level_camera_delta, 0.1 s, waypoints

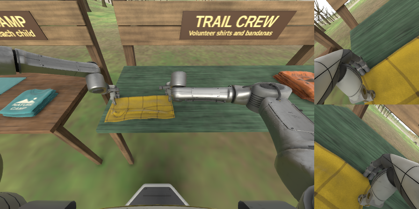R 79 499 554, 0 100 0, -9 0 100, 49, tips 13 18 134, 25 83 135, 6 84 135, -11 84 132. L -278 500 523, 0 100 -1, 8 -1 -100, 50, tips 13 -18 134, 25 -84 135, 6 -84 135, -11 -85 131. Base. Head 0 46. Camera 1321, 0 72 69, 100 0 0

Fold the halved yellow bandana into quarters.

R500509499499500500501t500499500i500500500m500501501r500500500 L500508500500500500500t500500500i500500500m500500500r500500500 B500500500 E500504
